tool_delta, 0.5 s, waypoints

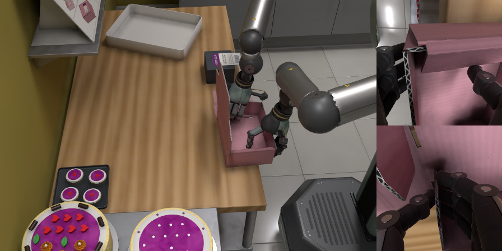R 137 1136 1131, -23 97 -2, -8 -4 -100, 0, tips 0 -9 143, 23 5 147, 0 5 146, -23 6 145. L 230 1139 977, -30 95 -7, -95 -31 -5, 68, tips 0 44 145, 23 -42 147, 0 -41 147, -23 -41 146. Base. Camera 1992, -1 73 69, 100 2 0

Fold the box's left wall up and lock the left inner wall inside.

R505496514501501499500t500520490i500487494m500489496r500491496 L526489524493510504487t500498500m500501500r500501500 B500500500
